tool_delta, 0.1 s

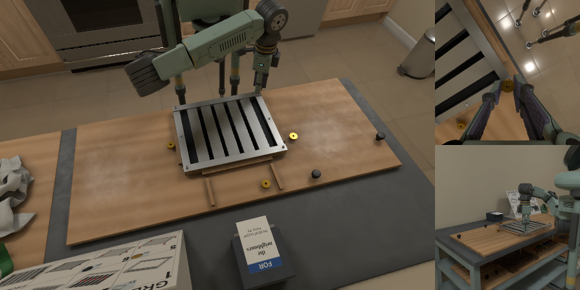R 138 596 637, 0 100 0, 32 0 95, 23. Base. Camera 1556, -1 84 55, 100 1 0

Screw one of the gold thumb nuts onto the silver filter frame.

R500499504500500482491 B500500500
